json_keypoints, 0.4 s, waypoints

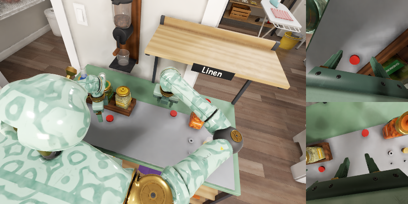R 534 -201 200, 26 0 -96, -1 -100 0, 47. L 458 114 72, -1 0 -100, 90 43 -1, 84. Base. Camera 1 -220 802, 65 9 -75, 26 -96 11
{"right": {"points": [502.9, -200.5, 315.5, 534.7, -167.4, 199.7, 534.0, -234.5, 199.8]}, "left": {"points": [458.9, 113.7, 191.8, 504.5, 136.7, 71.4, 410.9, 91.6, 72.2]}, "base": [0.0, 0.0, 0.000]}

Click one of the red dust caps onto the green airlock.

{"right": {"points": [482.3, -314.8, 290.2, 514.2, -279.5, 174.4, 513.5, -350.6, 174.3]}, "left": {"points": [474.0, 78.4, 166.8, 511.6, 90.8, 46.5, 434.3, 66.6, 47.1]}, "base": [0.0, -0.1, 0.000]}
